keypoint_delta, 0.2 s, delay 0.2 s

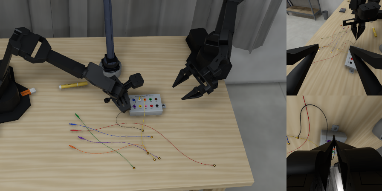R 50 1315 956, 32 89 33, -45 -17 88, 4. L 252 1185 917, -74 52 -42, -44 9 89, 66. Camera 1402, 8 80 60, 100 -9 0

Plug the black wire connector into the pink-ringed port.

R535526485552453539548460527 L500500500500500500500500500
